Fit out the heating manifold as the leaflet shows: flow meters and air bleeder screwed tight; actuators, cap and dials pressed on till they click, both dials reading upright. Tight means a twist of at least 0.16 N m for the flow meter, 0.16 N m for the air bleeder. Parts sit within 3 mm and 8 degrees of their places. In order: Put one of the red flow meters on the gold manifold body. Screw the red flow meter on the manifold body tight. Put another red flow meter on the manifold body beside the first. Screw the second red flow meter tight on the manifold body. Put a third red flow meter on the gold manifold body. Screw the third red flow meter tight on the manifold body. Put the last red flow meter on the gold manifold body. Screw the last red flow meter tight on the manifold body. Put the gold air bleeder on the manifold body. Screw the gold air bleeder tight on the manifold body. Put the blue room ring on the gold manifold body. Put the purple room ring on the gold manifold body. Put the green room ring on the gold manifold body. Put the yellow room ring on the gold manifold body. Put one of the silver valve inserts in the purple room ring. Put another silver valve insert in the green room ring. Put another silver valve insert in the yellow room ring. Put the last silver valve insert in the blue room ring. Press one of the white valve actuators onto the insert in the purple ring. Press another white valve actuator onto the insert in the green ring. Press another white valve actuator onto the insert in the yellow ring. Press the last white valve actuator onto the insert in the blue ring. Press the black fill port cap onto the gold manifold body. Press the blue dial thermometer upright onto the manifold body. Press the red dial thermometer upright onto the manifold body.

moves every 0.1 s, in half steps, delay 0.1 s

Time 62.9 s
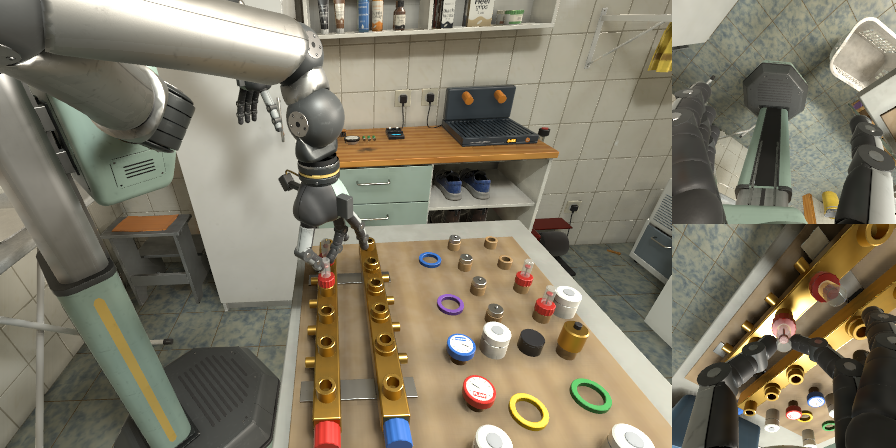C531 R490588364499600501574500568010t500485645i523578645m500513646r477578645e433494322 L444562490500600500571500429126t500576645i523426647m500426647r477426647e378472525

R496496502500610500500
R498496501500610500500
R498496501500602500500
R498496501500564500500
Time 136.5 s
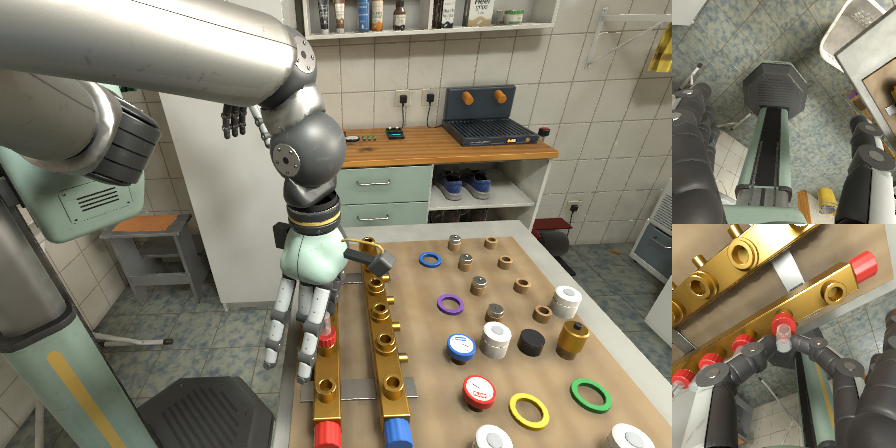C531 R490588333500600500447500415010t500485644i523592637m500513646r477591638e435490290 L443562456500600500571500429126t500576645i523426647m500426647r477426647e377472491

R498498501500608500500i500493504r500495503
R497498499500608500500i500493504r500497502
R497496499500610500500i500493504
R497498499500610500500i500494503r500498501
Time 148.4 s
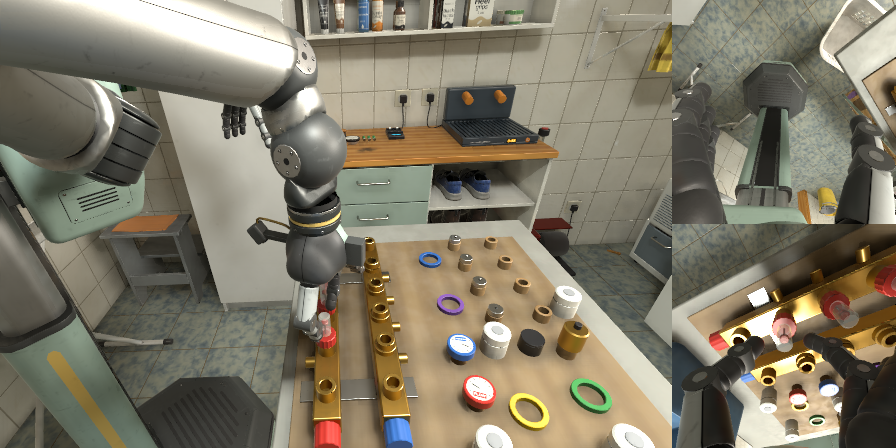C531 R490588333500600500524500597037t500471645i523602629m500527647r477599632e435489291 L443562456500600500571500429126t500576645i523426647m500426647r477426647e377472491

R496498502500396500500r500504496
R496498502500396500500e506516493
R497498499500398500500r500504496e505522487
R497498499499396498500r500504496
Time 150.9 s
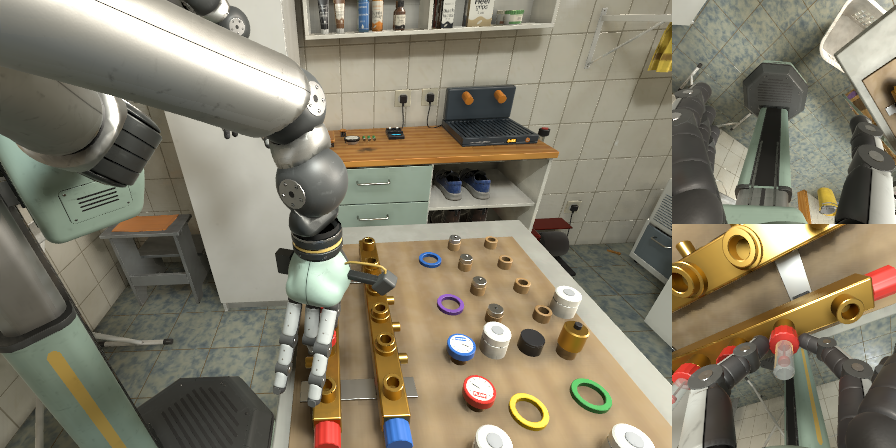C531 R490597333500600500466500406026t500477645i523602629m500521647r477599632e439488293 L443562456500600500571500429126t500576645i523426647m500426647r477426647e377472491

R496498500502588499500t500513495i500496504m500479491r500501499
R496498500502604499500t500521490i500494505m500466482r500498502
R498498501500608500500t500523489i500494505m500465481r500495504e505516491
R498496501500606500500t500525489i500494505m500463481r500494504
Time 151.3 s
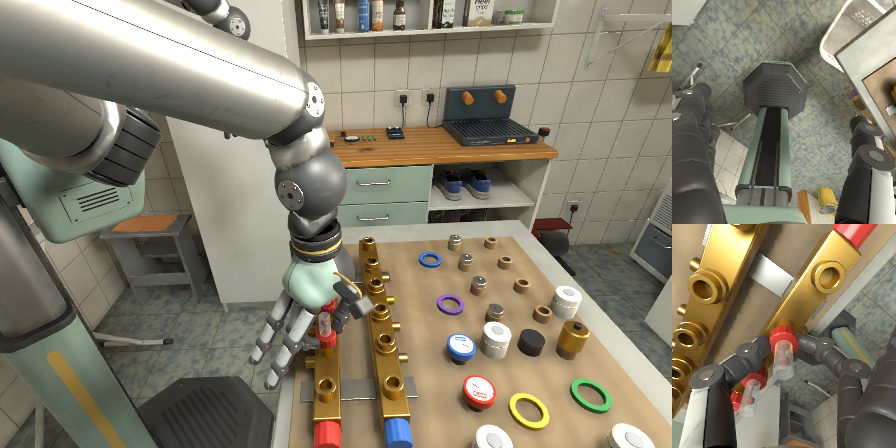C531 R490597333500600500416500446022t500479644i523598633m500519646r477597634e438489292 L443562456500600500571500429126t500576645i523426647m500426647r477426647e377472491

R498496501500606500500i500494505m500463480r500494504
R496496502500608500500i500493505r500494504
R496496502500608500500r500493504
R498496501502606499500
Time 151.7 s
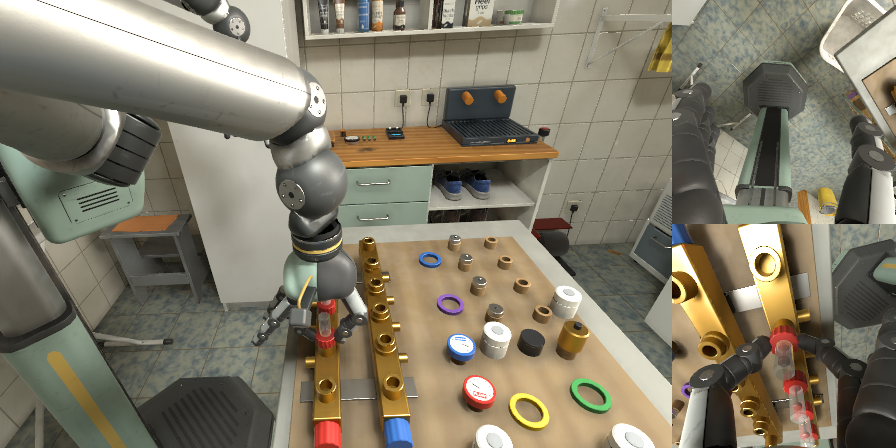C531 R490597333500600500403500523022t500480644i523591639m500519646r477589639e439491290 L443562456500600500571500429126t500576645i523426647m500426647r477426647e377472491

R498496501502598499500i500496502r500495503
R498496501500562500500i500495503r500495503
R498496501500522500500
Ri500495502
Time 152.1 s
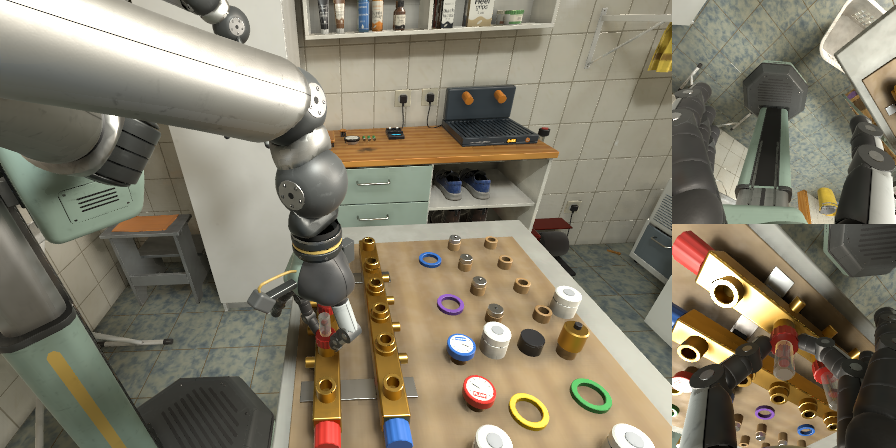C531 R490597333500600500430500572022t500480644i523586642m500519646r477583643e439493290 L443562456500600500571500429126t500576645i523426647m500426647r477426647e377472491

hold
Rt500519492i500499500m500471486
Rt500507498i500502499m500489497
Rt500499500m500500501r500501500
Ri500502499m500501500
hold
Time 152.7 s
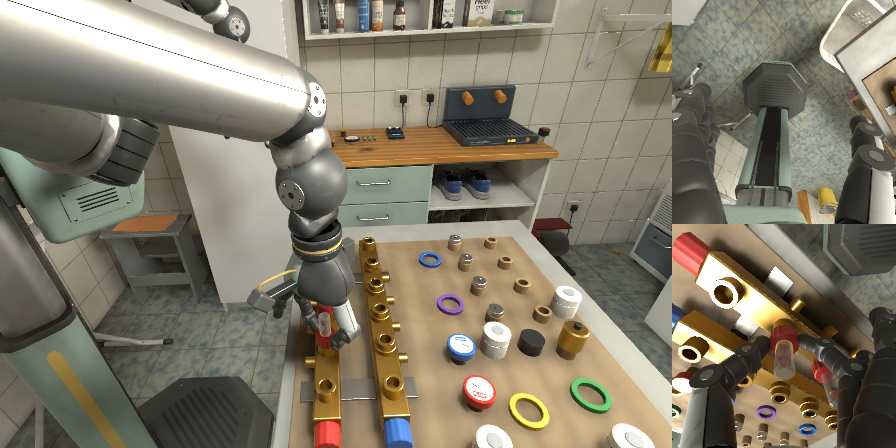C531 R490597333500600500430500572024t500478645i523583643m500520647r477581644e439493290 L443562456500600500571500429126t500576645i523426647m500426647r477426647e377472491

Rt500500499i500501500m500500499r500499500
Rt500498499m500502499
Rt500493500i500506497m500507500r500506496
Rt500491501i500511492m500509500r500511493
Rt500493501i500511493m500506500r500513492
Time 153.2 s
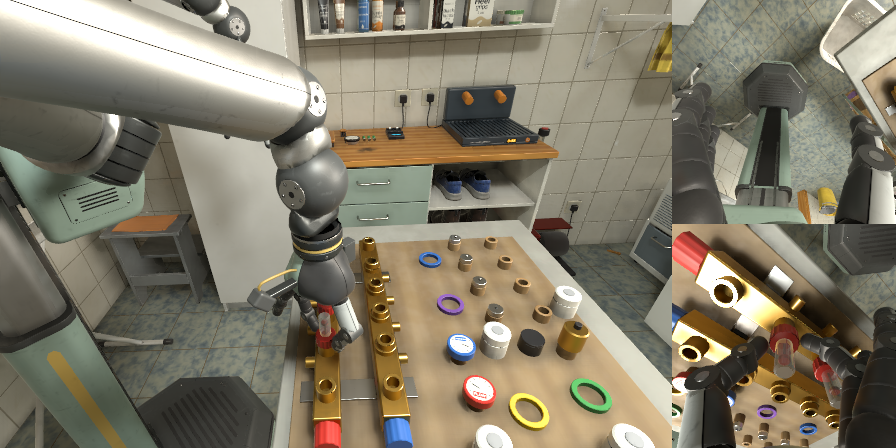C531 R490597333500600500431500572034t500474644i523588640m500525646r477584643e439493290 L443562456500600500571500429126t500576645i523426647m500426647r477426647e377472491

Ri500510493r500513491
Ri500508494r500510492
Ri500505496
Ri500503497r500504496
R496496500
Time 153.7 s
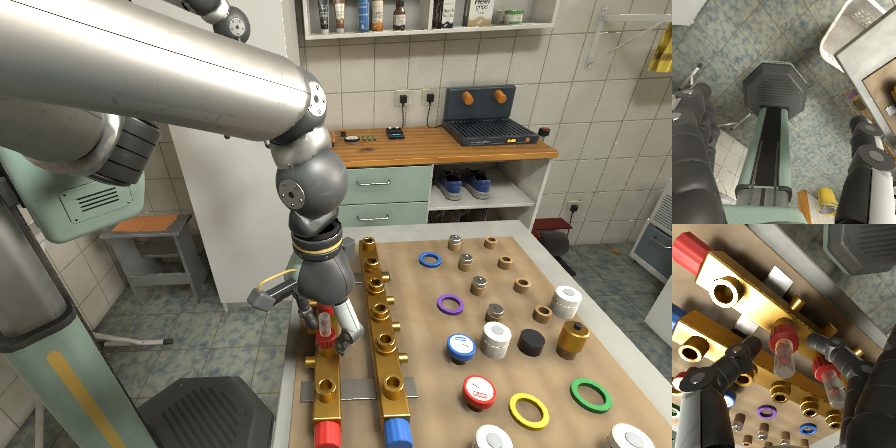C531 R490597333500600500431500572043t500469645i523601631m500530646r477597634e439493290 L443562456500600500571500429126t500576645i523426647m500426647r477426647e377472491

R496488500i500502498r500504497
R498480501i500504497
R498468501e491496499
R500456500i500502498r500504496
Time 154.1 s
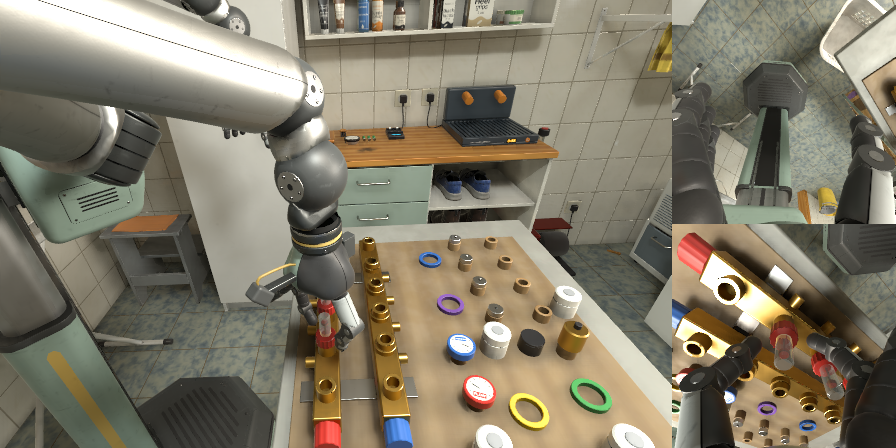C531 R490594333500600500431500572043t500469645i523602630m500530646r477599633e438492290 L443562456500600500571500429126t500576645i523426647m500426647r477426647e377472491

R516444502500498500500
R538438503500494500500r500504496
R567452504500490500500r500502498
R587470506500488500500e570482535
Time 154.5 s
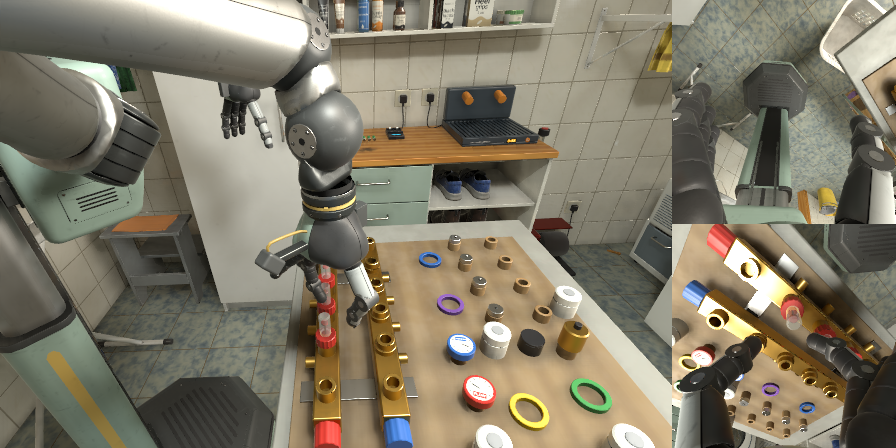C531 R499581333500600500428500569043t500469645i523603629m500530646r477599632e440488293 L443562456500600500571500429126t500576645i523426647m500426647r477426647e377472491

R598486506500488500500e579478547
R599494507500490500500e580490544
R599500507499490498500r500502498
R598504506499490498500r500505496
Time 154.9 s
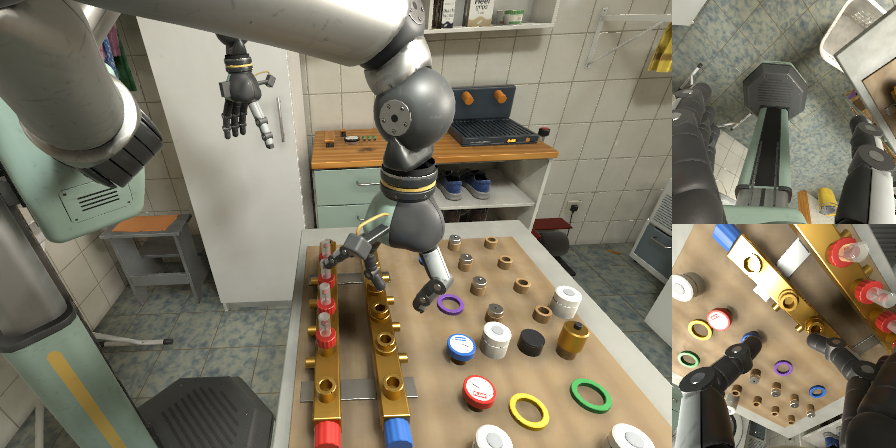C531 R519580334499600500423499564043t500469645i523603629m500530646r477598633e453486300 L444562457500600500571500429126t500576645i523426647m500426647r477426647e377472491

R596508505499490498500
R596510505499490498500
R596512506499490498500
R594516505501492497500r500502498
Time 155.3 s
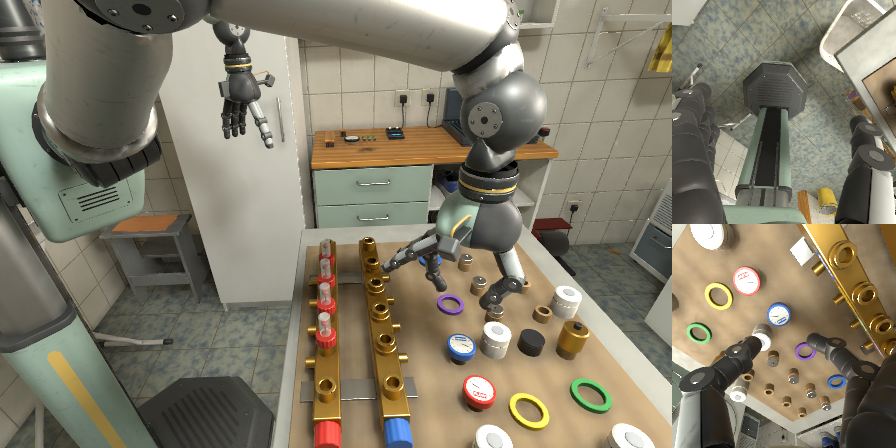C531 R540582336499600500418499558043t500469645i523603629m500530646r477601631e470489310 L443562456500600500571500429126t500576645i523426647m500426647r477426647e377472491

R589516505500492496500
R585516505498492496500
R582516504499490498500r500503498
R582520504501490497500e558526595
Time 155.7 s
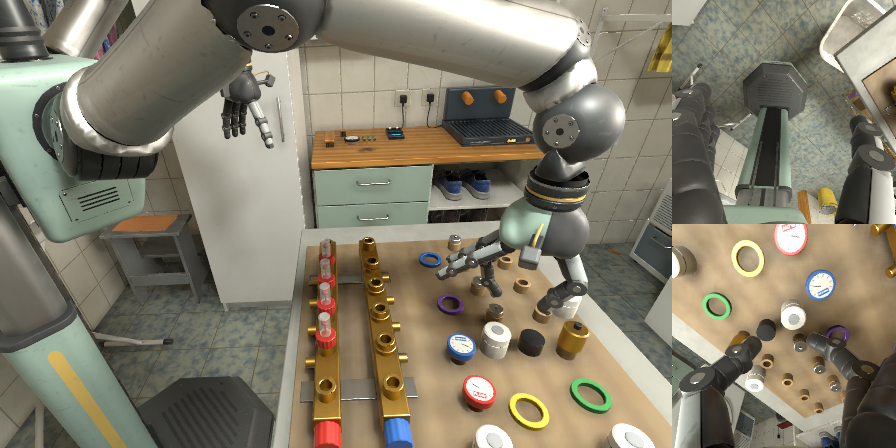C531 R561587337499600500415499552043t500469645i523603629m500530646r477601631e485494325 L443562456500600500571500429126t500576645i523426647m500426647r477426647e377472491

R583522506500492496500r500502498e552532595
R579522505498492496500e550556585
R568524506499492498500e545574568
R549526503501494497500
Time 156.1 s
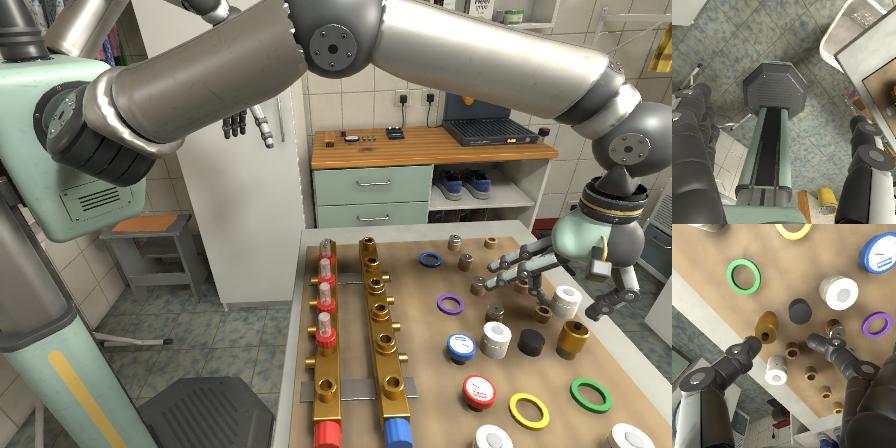C531 R579592338499600500412499547043t500469645i523603629m500530646r477603629e497502344 L443562457500600500571500429126t500576645i523426647m500426647r477426647e377472491

R527520502501496497500
R509508501
hold
hold
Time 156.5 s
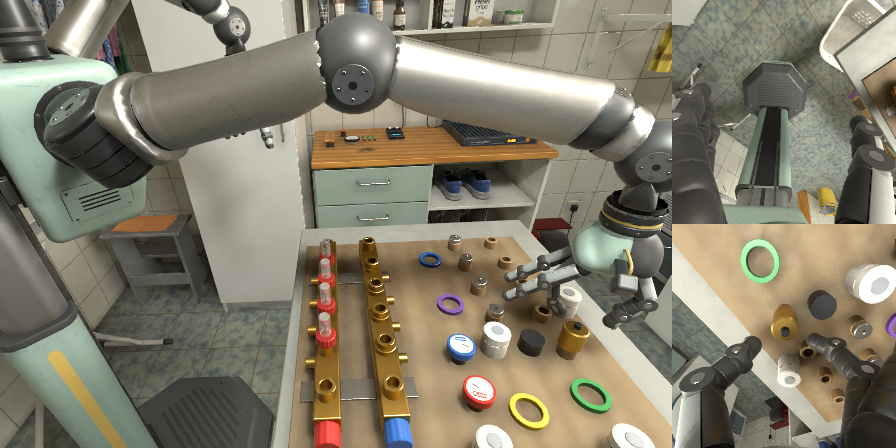C531 R585597338499600500410499544043t500469645i523603629m500530646r477603629e502512351 L443562456500600500571500429126t500576645i523426647m500426647r477426647e377472491

hold
hold
R496514500
R496530500
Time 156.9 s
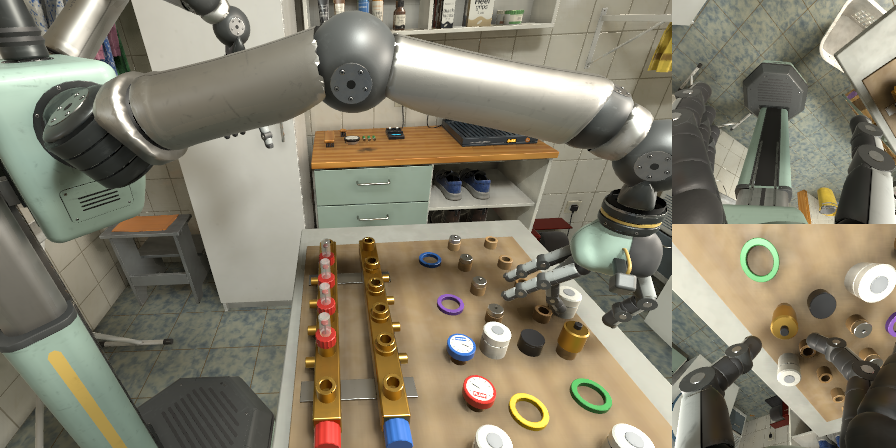C531 R585597338500600500410500544043t500469645i523603629m500530646r477603629e502512350 L443562457500600500571500429126t500576645i523426647m500426647r477426647e377472491

R496534500
R496528500
R496520500
R496514500
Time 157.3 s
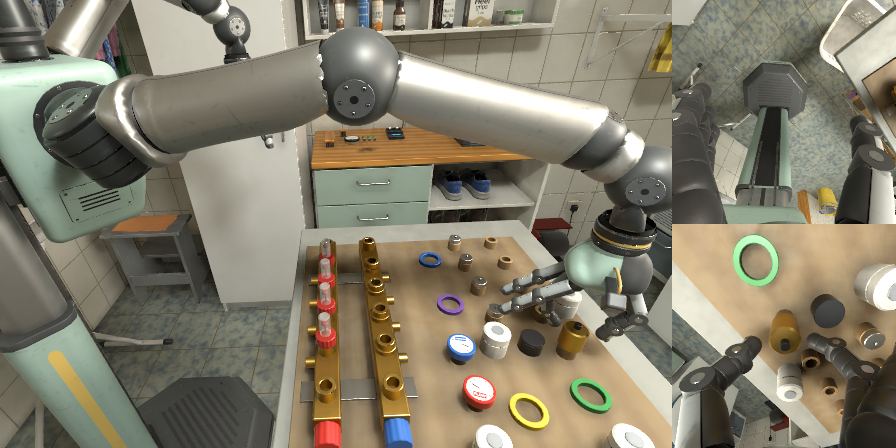C531 R584604338500600500410500544043t500469645i523603629m500530646r477603629e502516350 L443562456500600500571500429126t500576645i523426647m500426647r477426647e377472491

hold
hold
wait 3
R494498501
hold
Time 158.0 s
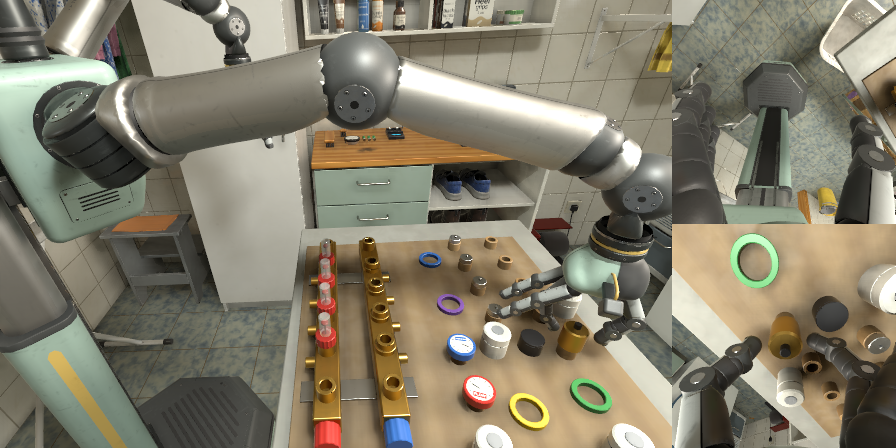C531 R585606338500600500410500544043t500469645i523603629m500530646r477603629e502517350 L443562457500600500571500429126t500576645i523426647m500426647r477426647e377472491

R494496501
hold
hold
Rt500502500m500499500
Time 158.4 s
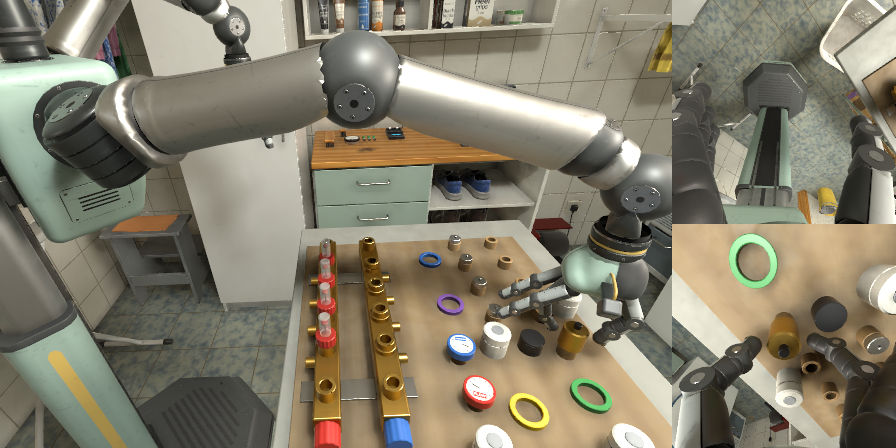C531 R584606338500600500410500544043t500469645i523603629m500530646r477603629e502516349 L443562457500600500571500429126t500576645i523426647m500426647r477426647e377472491

Rt500505500m500495500
Rm500492500
Rt500505500m500496500
Rt500505500m500496500
Rt500505500m500496500
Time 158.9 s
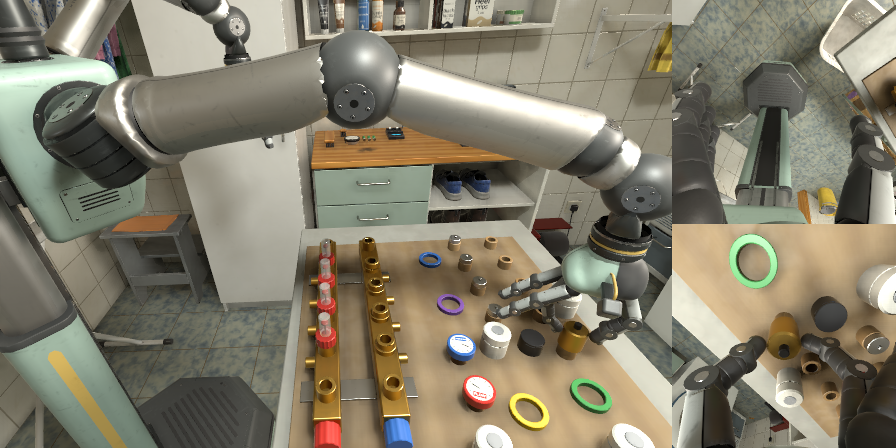C531 R584606338500600500410500544032t500474645i523603629m500524646r477603629e502516349 L443562456500600500571500429126t500576645i523426647m500426647r477426647e377472491

Rt500502500m500499500
Rt500508497i500497502m500488496r500497503
Rt500516494i500494505m500475490r500494505
Rt500523490i500494505m500467484r500494505
Ri500494505r500494505
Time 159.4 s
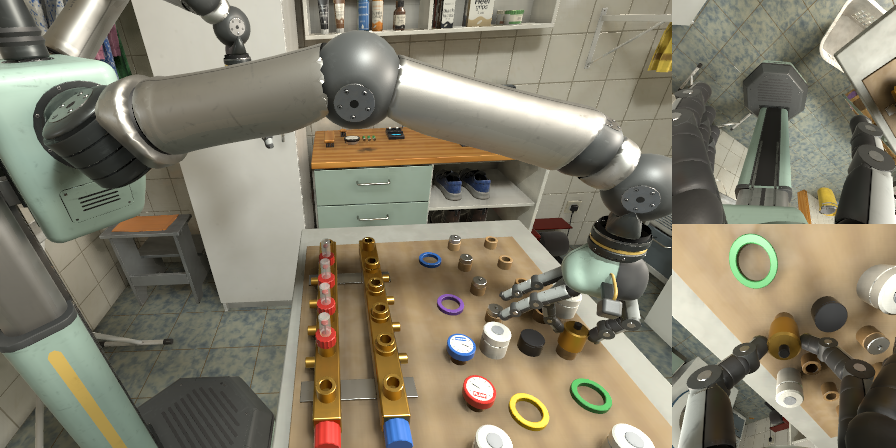C531 R584606338500600500410500544027t500477644i523599632m500521646r477599632e502516349 L443562456500600500571500429126t500576645i523426647m500426647r477426647e377472491

R496490500t500523491i500494505m500467485r500494505
R496482500t500522491i500493505r500494505
R496472500i500493504m500467484r500493505
R491464504500498500500i500493504
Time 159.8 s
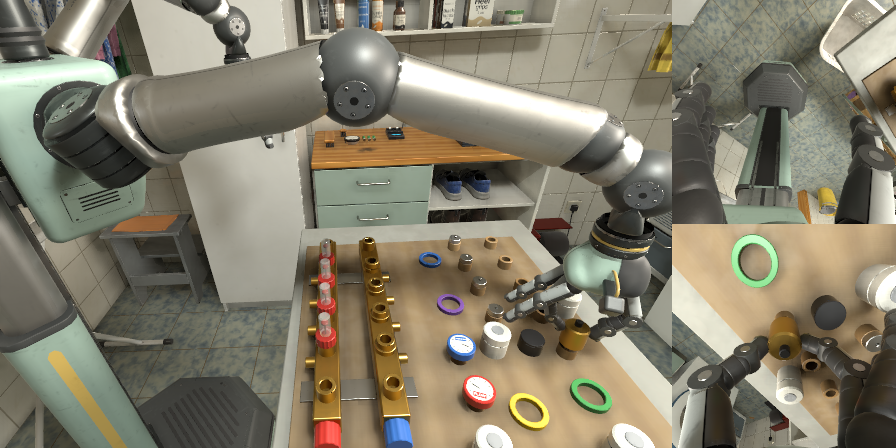C531 R584604338500600500410500544026t500478644i523592638m500522646r477593637e502516349 L443562456500600500571500429126t500576645i523426647m500426647r477426647e377472491

R469458518500482500500i500493504
R444456533499466498500i500493504r500498501
R423454544499460498500i500493504r500498501
R411458551500458500500i500494503r500497501
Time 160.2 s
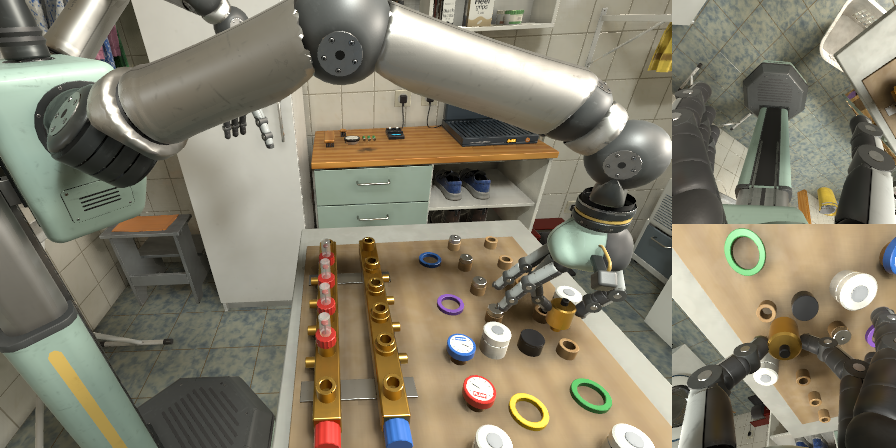C531 R577596343501600500404501529026t500478644i523583643m500521646r477588641e498504346 L444562457500600500571500429126t500576645i523426647m500426647r477426647e377472491

R409462552499458503500r500497502
R410466554499460503500i500497501r500496502
R410468554500462500500r500496502e453438487
R408470555500462500500e452444490
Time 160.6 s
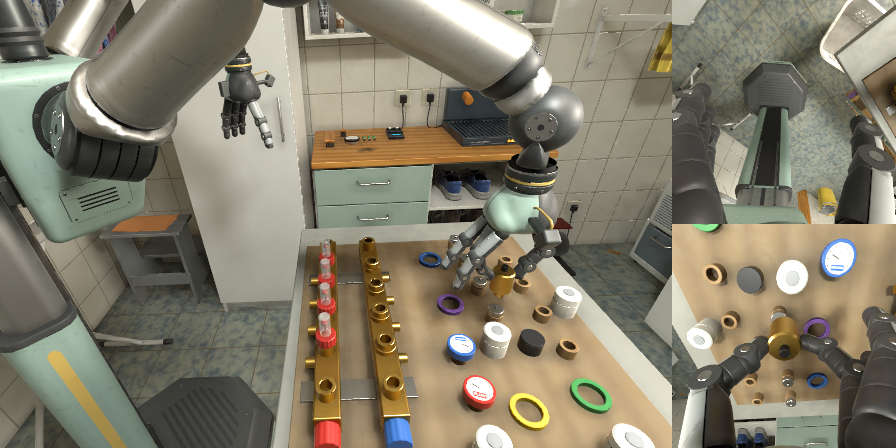C531 R558588355501600500400501498026t500478644i523578645m500521646r477584643e487486339 L443562457500600500571500429126t500576645i523426647m500426647r477426647e377472491

R406470554501462502500r500497501e458460483
R407472553501464502500e467476473
R410476554501464502500r500497501e474490465
R408478555501464502500e480500465
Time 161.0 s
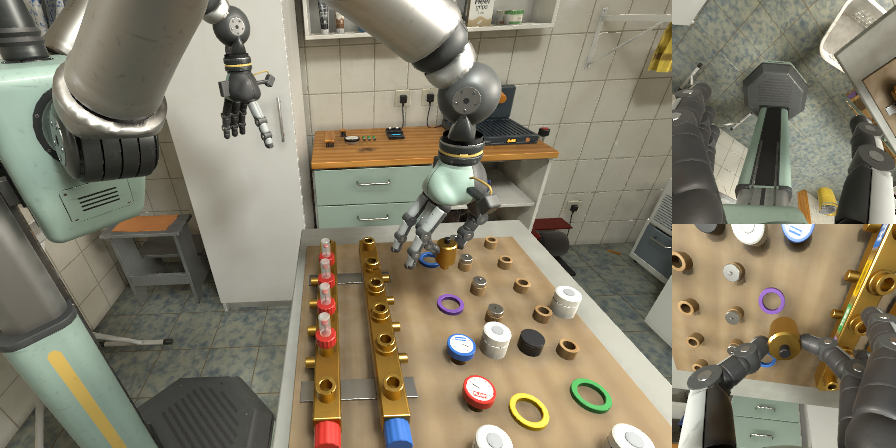C531 R538583366501600500405501470026t500478644i523577645m500521646r477580644e476476333 L443562457500600500571500429126t500576645i523426647m500426647r477426647e377472491

R408480555498464501500e485502471
R407480557500464500500
R406484556501464502500e489496490
R406486556501462502500e497504493
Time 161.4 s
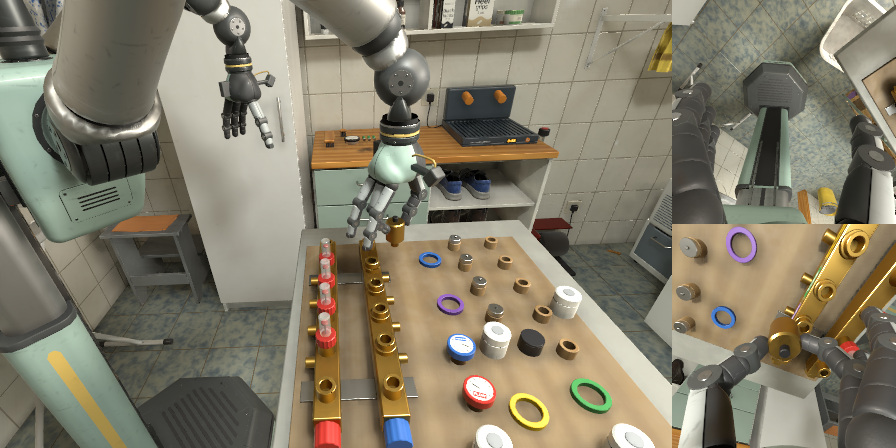C531 R518579378501600500416501445026t500478644i523577645m500521646r477578645e471475326 L443562456500600500571500429126t500576645i523426647m500426647r477426647e377472491

R405492556501460502500e501502502
R408498555501460502500
R414510552500462500500
R422522547500464500500e523504527
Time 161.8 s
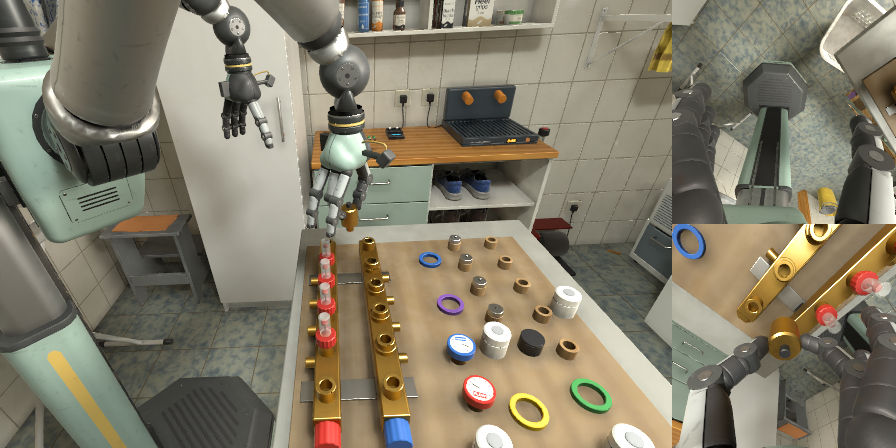C531 R499578390501600500436500423026t500478644i523577645m500521646r477578645e470474326 L443562456500600500571500429126t500576645i523426647m500426647r477426647e377472491

R446532532501476502500e536524517
R472534516e535528511
R487522506
R494506501
